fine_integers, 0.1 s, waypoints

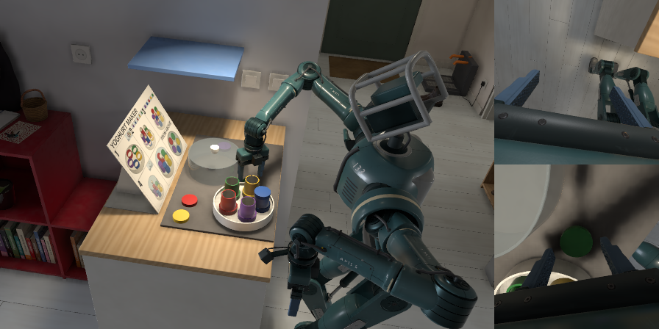R 442 -188 53, 1 0 -100, -82 -57 -1, 71. L 273 396 177, 0 0 -100, 0 -100 0, 110. Base. Camera 369 1082 1065, 6 -80 -60, -99 -13 7
44180,-18764,5252,-27802,14513,-66,7148,27327,39566,17689,-31415,-2,-2,11000,0,0,0

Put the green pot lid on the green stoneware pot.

44134,-18632,4452,-27796,14512,-64,7148,27334,39559,17680,-31419,-2,3,11000,4,35,1
